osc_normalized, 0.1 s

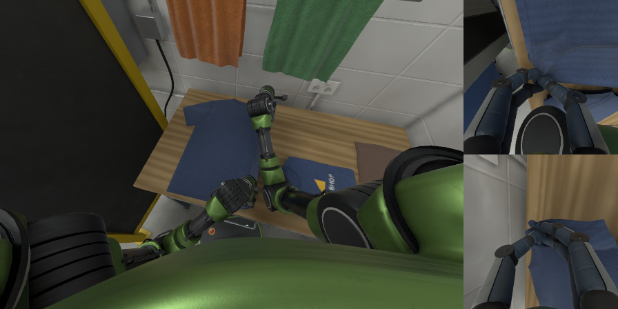R 653 -291 980, 39 -48 -79, -83 19 -53, 0, tips 0 -4 145, 12 8 146, -12 9 146. L 224 -112 890, -16 -23 -96, 87 -49 -3, 0, tips 0 3 144, 12 -9 146, -12 1 143. Base. Head -8 62. Camera 96 -9 1550, 46 -6 -88, -14 -99 0

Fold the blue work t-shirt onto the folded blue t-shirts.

[-0.006, -0.019, -0.040, 0.010, -0.006, -0.002, 1.00, 0.000, 0.000, 0.000, 0.000, 0.000, 0.000, 0.000, 0.000, 0.000, -0.005, -0.012, -0.028, 0.001, -0.004, -0.005, 1.00, 0.000, 0.000, 0.000, 0.000, 0.000, 0.000, 0.000, 0.000, 0.000, 0.000, 0.000, 0.000, 0.000, 0.000]
